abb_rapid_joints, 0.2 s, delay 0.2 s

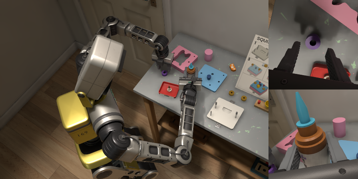R joints 49 19 -71 83 -108 5 -21, 541 116 107, 50 86 -10, 87 -50 0, 43. L joints 78 52 -87 105 -99 86 98, 432 228 56, 0 0 -100, 71 -71 0, 48. Torso joints 375. Base. Camera 100 -748 1409, 8 56 -82, 92 -35 -15
T_ROB_R: MoveAbsJ [49.4,18.6,-70.9,83.1,-107.9,4.7,-20.6], vmax, fine, tool0;
T_ROB_R: g_MoveTo 43.1;
T_ROB_L: MoveAbsJ [77.8,52.4,-86.5,105.1,-98.7,85.9,97.7], vmax, fine, tool0;
T_ROB_L: g_MoveTo 48.4;
Set_torso [375.2];
Set_base [0.0,0.0,0.0];

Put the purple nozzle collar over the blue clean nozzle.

T_ROB_R: MoveAbsJ [49.4,18.7,-70.8,83.2,-108.0,4.8,-20.6], vmax, fine, tool0;
T_ROB_R: g_MoveTo 31.7;
T_ROB_L: MoveAbsJ [73.2,51.2,-88.4,102.8,-102.6,81.2,97.3], vmax, fine, tool0;
T_ROB_L: g_MoveTo 47.9;
Set_base [-0.1,-0.1,0.0];
